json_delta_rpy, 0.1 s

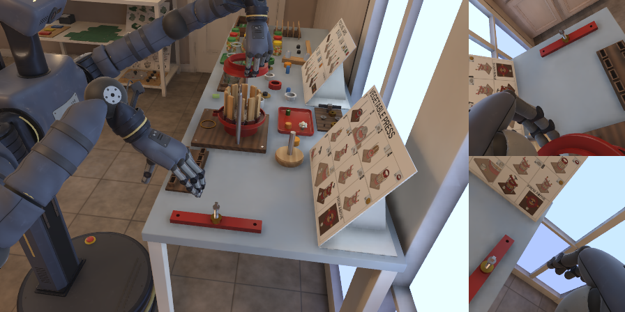R 478 -247 203, 0 0 -100, 100 0 0, 96, tips 15 -12 123, 21 106 124, 4 106 125, -13 107 122, -28 104 102. L 599 190 288, -8 29 -95, -25 92 30, 13, tips 14 -30 124, 24 -57 126, 6 -58 125, -10 -42 56, -22 -42 51. Base. Camera 657 -798 689, -7 81 -59, 99 12 4

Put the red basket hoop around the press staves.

{"left": {"position": {"x": -1.0, "y": 11.4, "z": -12.0}, "rotation": {"roll": -0.1, "pitch": -0.1, "yaw": 1.2}, "grip": 0.00}}
